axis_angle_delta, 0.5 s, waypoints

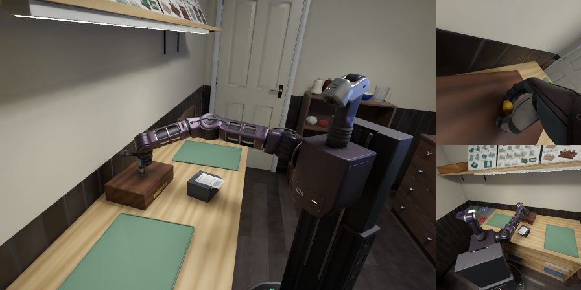R 520 -551 92, 2 2 -100, -26 -96 -3, 35, tips 13 16 104, 20 64 105, 5 63 105, -9 35 52, -18 33 48. Base. Camera 744 412 669, -49 -77 -41, -86 50 8

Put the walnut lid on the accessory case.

position: -0.1 -0.1 6.8; gripper: 3.4; thumb: 0.0 -0.1 0.0; index: 0.0 -0.1 0.0; middle: 0.0 -0.1 0.0; ring: 0.0 -0.1 0.4; little: 0.1 0.0 0.2
base: 0.0 0.0 0.0
